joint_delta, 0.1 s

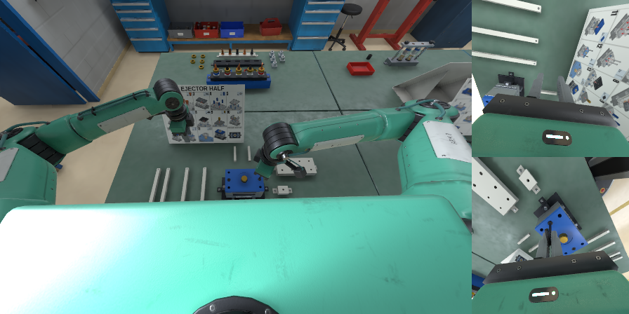R joints 72 39 -94 137 -113 88 40, 348 -106 214, 3 4 -100, -86 51 0, 5. L joints 63 44 -74 113 71 -94 154, 520 188 213, 1 0 -100, 100 -2 1, 30. Torso joints 822. Base. Head -2 61. Camera 121 -1 745, 48 -1 -88, -3 -100 0

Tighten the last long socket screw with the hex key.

R527502479494524472227495 B500500500
